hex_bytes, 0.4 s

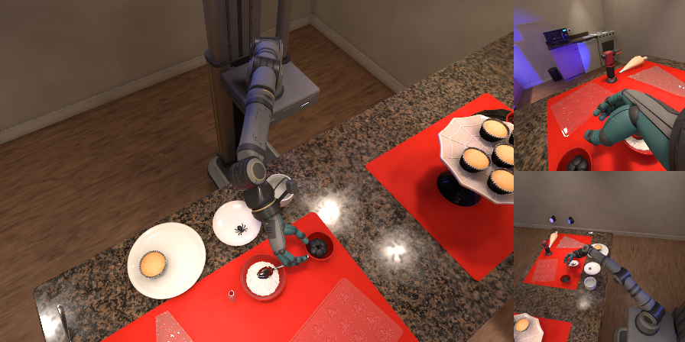R 118 690 226, 78 62 -9, -26 18 -95, 27, tips 13 20 105, 18 60 105, 4 61 105. Camera 821, 2 85 53, 100 -2 0

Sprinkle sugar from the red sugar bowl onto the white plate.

7D47D57D58209C5B1EDC780D87F7D48007B07DF8007EB7ED
